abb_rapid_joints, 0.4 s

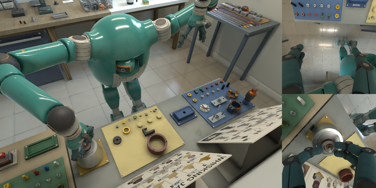R joints 121 89 -96 98 -67 84 70, 487 -346 99, -12 9 -99, -77 62 15, 26, tips 0 -24 129, 12 20 130, -12 19 130. L joints 111 116 -38 134 -42 109 -31, 259 314 274, 0 0 -100, 0 -100 0, 126, tips 0 75 145, 12 -74 147, -12 -74 147. Torso joints 387. Base. Camera 849 -295 709, -61 32 -72, 46 89 1
T_ROB_R: MoveAbsJ [120.8,89.4,-95.9,98.1,-67.1,84.0,70.0], vmax, fine, tool0;
T_ROB_R: g_MoveTo 26.2;
T_ROB_R: Set_thumb [0.0,-23.7,129.2];
T_ROB_R: Set_index [11.5,20.1,130.3];
T_ROB_R: Set_middle [-11.5,19.1,130.1];
T_ROB_L: MoveAbsJ [110.5,115.7,-37.6,134.3,-42.2,108.7,-31.1], vmax, fine, tool0;
T_ROB_L: g_MoveTo 126.1;
T_ROB_L: Set_thumb [0.0,75.1,145.4];
T_ROB_L: Set_index [11.5,-74.0,146.6];
T_ROB_L: Set_middle [-11.5,-74.0,146.6];
Set_torso [386.7];
Set_base [0.0,0.0,0.0];

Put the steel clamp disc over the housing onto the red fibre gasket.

T_ROB_R: MoveAbsJ [120.8,89.7,-95.9,99.4,-67.8,83.7,71.1], vmax, fine, tool0;
T_ROB_R: g_MoveTo 11.3;
T_ROB_R: Set_thumb [0.0,-20.7,127.9];
T_ROB_R: Set_index [11.5,17.3,129.4];
T_ROB_R: Set_middle [-11.5,17.1,129.3];
T_ROB_L: MoveAbsJ [110.5,115.8,-37.6,134.3,-42.1,108.7,-31.1], vmax, fine, tool0;
Set_base [-0.1,0.0,0.0];
